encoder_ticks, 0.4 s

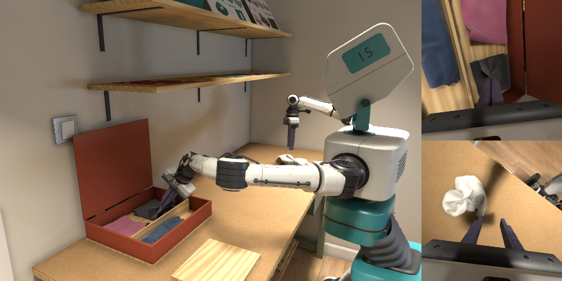R joints 107 58 -91 75 95 -105 -17, 504 -425 151, 0 0 -100, -57 82 0, 49. L joints 100 49 -110 82 70 -53 -38, 678 356 46, 58 10 -81, 79 14 59, 3. Torso joints 254. Base. Camera -179 1092 596, 62 -75 -25, -77 -63 -1
3265,2711,1010,2904,3135,854,1854,49,3190,2609,793,2980,2845,1445,1620,3,254,0,0,2048

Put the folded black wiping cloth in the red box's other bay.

3265,2711,1010,2904,3135,854,1854,49,3181,2604,794,2971,2862,1438,1607,4,254,0,0,2048
